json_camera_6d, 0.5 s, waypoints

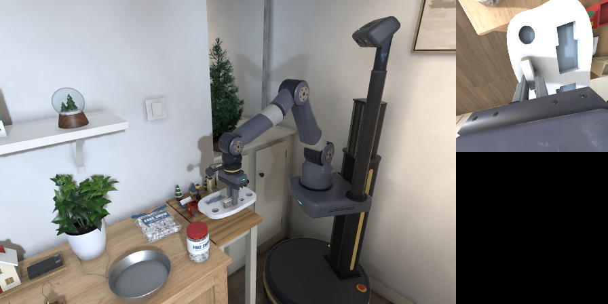R 18 180 981, 3 93 37, -64 -26 72, 15. Base. Camera 648, -2 -93 -37
{"arm": {"position": [0.018, 0.180, 0.981], "rotation": [-0.768, 0.255, -0.587, -0.640, -0.264, 0.722], "gripper": 0.015}, "base": [0.000, 0.000, 0.000]}

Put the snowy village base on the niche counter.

{"arm": {"position": [0.023, 0.146, 1.001], "rotation": [-0.771, 0.252, -0.585, -0.637, -0.272, 0.722], "gripper": 0.000}, "base": [0.000, 0.000, 0.000]}
